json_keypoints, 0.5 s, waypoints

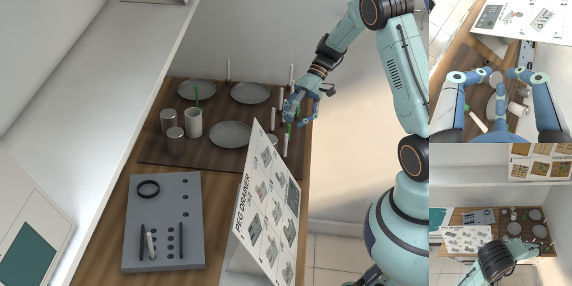R 331 -256 173, 38 67 -64, 88 -5 47, 28, tips 0 -26 145, 18 10 145, -18 10 144. Base. Camera 324 1054 1148, 15 -76 -64, -98 -17 -2
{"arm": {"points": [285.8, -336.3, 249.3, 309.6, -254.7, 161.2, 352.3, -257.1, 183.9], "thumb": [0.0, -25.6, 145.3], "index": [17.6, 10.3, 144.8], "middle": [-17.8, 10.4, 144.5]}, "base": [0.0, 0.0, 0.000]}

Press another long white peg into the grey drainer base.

{"arm": {"points": [312.5, -330.6, 254.3, 316.1, -266.6, 148.9, 354.6, -239.9, 182.0], "thumb": [0.0, -27.2, 146.9], "index": [23.1, 13.1, 146.4], "middle": [-23.2, 13.3, 146.1]}, "base": [0.0, -0.1, 0.000]}
